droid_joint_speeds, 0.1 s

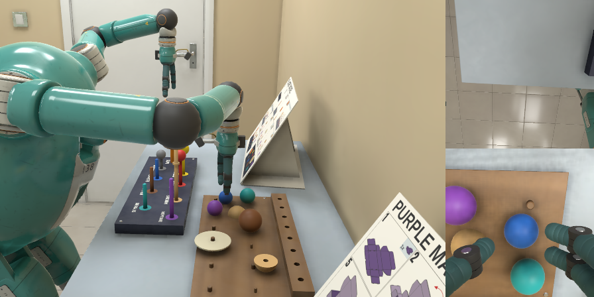R joints 104 36 -73 90 87 -89 -18, 493 -1 57, 0 0 -100, -7 100 0, 43, tips 0 -31 146, 12 30 147, -12 29 147. L joints 133 132 -93 126 -71 104 -67, 283 460 216, 0 0 -100, 0 -100 0, 126, tips 0 75 145, 12 -74 147, -12 -74 147. Torso joints 418. Base. Camera 482 -1042 508, 0 95 -32, 100 1 3

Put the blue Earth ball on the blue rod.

[-0.15, -0.07, -0.08, -0.06, -0.16, 0.13, -0.03, 0.66, 0.000, 0.000, 0.000, 0.000, 0.000, 0.000, 0.000, 0.000, 0.000, 0.00, 0.01, 0.00, 0.00, 0.00, 0.00, 0.00, 0.00, 0.000, 0.000, 0.000, 0.000, 0.000, 0.000, 0.000, 0.000, 0.000, 0.000, 0.000, 0.000, 0.00]
